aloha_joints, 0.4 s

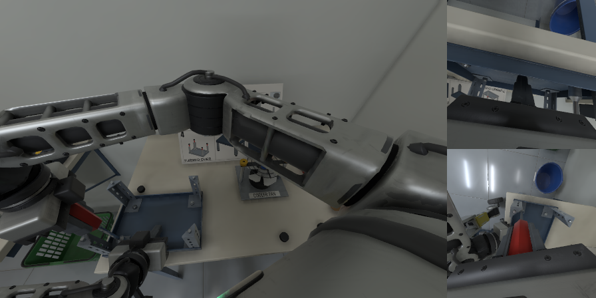R joints 88 -17 -87 75 -93 93 1, 335 176 177, 0 1 -100, 100 3 0, 29. L joints 64 39 -124 134 -10 -78 101, 318 82 18, 67 -27 -70, 37 93 0, 0. Torso joints 484. Base. Head -26 46. Camera 112 -35 499, 63 -30 -72, -44 -90 0
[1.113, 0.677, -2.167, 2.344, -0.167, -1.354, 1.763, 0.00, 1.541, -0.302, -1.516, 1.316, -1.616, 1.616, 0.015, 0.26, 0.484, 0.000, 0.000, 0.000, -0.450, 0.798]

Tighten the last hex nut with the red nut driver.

[1.113, 0.676, -2.168, 2.338, -0.157, -1.349, 1.762, 0.00, 1.529, -0.306, -1.501, 1.310, -1.632, 1.637, 0.856, 0.00, 0.483, 0.000, 0.000, 0.000, -0.452, 0.796]
